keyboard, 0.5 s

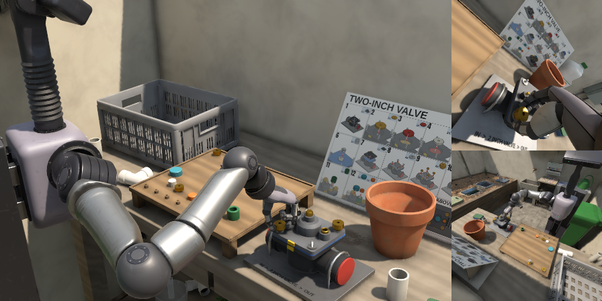R 94 647 998, 0 100 0, 92 0 39, 23, tips 12 21 104, 20 56 105, 5 56 105, -8 34 55. Base. Camera 768, -2 42 91, 100 4 0

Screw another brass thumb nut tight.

> d1 e54 x19 thumb 2 15 -5 index -1 -8 -3 middle 0 -8 -3 ring 0 0 -5
